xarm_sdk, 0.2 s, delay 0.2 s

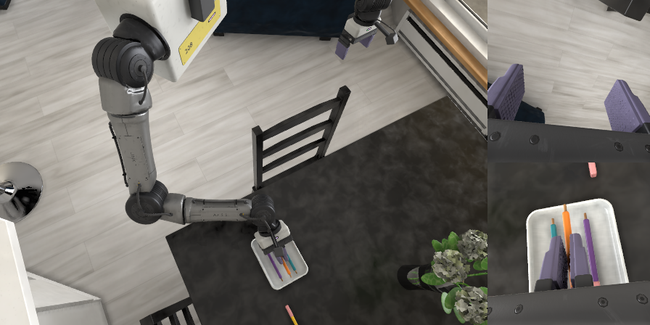R 569 -395 801, 65 -44 -62, -57 -82 0, 8. L 475 279 986, 5 -12 -99, -48 -87 8, 94. Base. Camera 490 -503 1774, -16 31 -94, 88 48 1
right.set_servo_cartesian([568.8, -395.3, 800.8, 179.9, -51.7, -34.4])
right.set_gripper_position(70)
left.set_servo_cartesian([474.9, 278.7, 986.3, 175.5, -5.8, -28.5])
left.set_gripper_position(850)
base.move(0.0, 0.0, 0.0)

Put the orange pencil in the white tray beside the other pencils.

right.set_servo_cartesian([568.9, -395.3, 771.1, 179.9, -51.7, -34.4])
right.set_gripper_position(4)
left.set_servo_cartesian([474.7, 278.6, 986.4, 175.5, -5.8, -28.5])
